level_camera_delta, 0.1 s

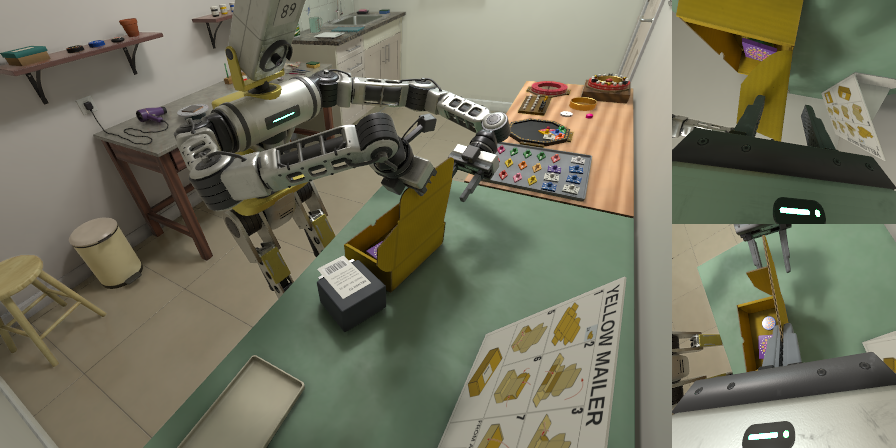R 133 407 611, 43 79 44, 70 1 -71, 2. L 246 507 734, -63 50 -60, 69 0 -73, 52. Base. Camera 672, -6 62 78, 100 10 0

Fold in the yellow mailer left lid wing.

R502500499499503499499 L475501480500500500496
